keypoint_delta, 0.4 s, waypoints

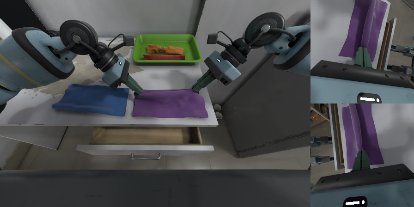R 149 308 265, -56 81 -18, -4 19 98, 2. L -61 309 256, 58 81 -12, 5 -19 -98, 2. Base. Head 0 57. Camera 498, 0 84 54, 100 0 0

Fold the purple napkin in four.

R500515521500503506500502515 L500515517499502508498501517 B500500500 E499499
